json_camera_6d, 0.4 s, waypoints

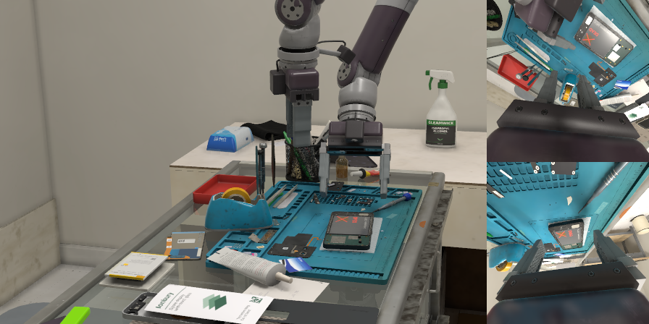R 195 49 1434, -9 93 -36, 98 2 -20, 94. L 94 -47 1395, 2 93 36, 16 35 -92, 40. Base. Camera 486, -3 -96 -26
{"right": {"position": [0.195, 0.049, 1.434], "rotation": [0.174, 0.366, 0.914, 0.981, 0.021, -0.195], "gripper": 0.094}, "left": {"position": [0.094, -0.047, 1.395], "rotation": [0.986, -0.082, 0.142, 0.162, 0.353, -0.921], "gripper": 0.040}, "base": [0.000, 0.000, 0.000]}

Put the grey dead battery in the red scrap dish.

{"right": {"position": [0.194, 0.049, 1.434], "rotation": [0.174, 0.366, 0.914, 0.981, 0.021, -0.195], "gripper": 0.094}, "left": {"position": [0.058, -0.072, 1.473], "rotation": [0.584, -0.240, 0.776, 0.812, 0.193, -0.551], "gripper": 0.040}, "base": [0.000, 0.000, 0.000]}
